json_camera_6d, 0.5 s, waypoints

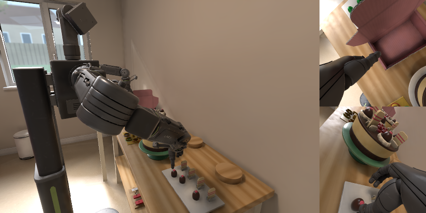R 56 239 680, 0 96 28, 6 -28 96, 44, tips 13 11 105, 20 67 105, 5 68 105, -8 34 55, -18 33 50. L -228 -64 1243, 36 84 -40, 34 -51 -79, 11, tips 58 -74 73, 25 -94 100, 5 -101 106, -16 -95 100, -35 -81 87. Base. Camera 486, 0 -96 -27
{"right": {"position": [0.056, 0.239, 0.680], "rotation": [-0.998, -0.011, 0.057, 0.058, -0.278, 0.959], "gripper": 0.044, "thumb": [0.013, 0.011, 0.105], "index": [0.020, 0.067, 0.105], "middle": [0.005, 0.068, 0.105], "ring": [-0.008, 0.034, 0.055], "little": [-0.018, 0.033, 0.050]}, "left": {"position": [-0.228, -0.064, 1.243], "rotation": [0.869, -0.147, 0.473, 0.342, -0.515, -0.786], "gripper": 0.011, "thumb": [0.058, -0.074, 0.073], "index": [0.025, -0.094, 0.100], "middle": [0.005, -0.101, 0.106], "ring": [-0.016, -0.095, 0.100], "little": [-0.035, -0.081, 0.087]}, "base": [0.000, 0.000, 0.000]}

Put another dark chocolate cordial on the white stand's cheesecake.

{"right": {"position": [0.064, 0.239, 0.671], "rotation": [-0.998, -0.011, 0.060, 0.061, -0.277, 0.959], "gripper": 0.044, "thumb": [0.013, 0.011, 0.105], "index": [0.020, 0.068, 0.105], "middle": [0.005, 0.067, 0.105], "ring": [-0.008, 0.034, 0.055], "little": [-0.018, 0.033, 0.050]}, "left": {"position": [-0.228, -0.064, 1.243], "rotation": [0.869, -0.147, 0.473, 0.341, -0.515, -0.786], "gripper": 0.011, "thumb": [0.058, -0.074, 0.073], "index": [0.025, -0.094, 0.100], "middle": [0.005, -0.100, 0.106], "ring": [-0.016, -0.094, 0.101], "little": [-0.035, -0.081, 0.087]}, "base": [0.000, 0.000, 0.000]}
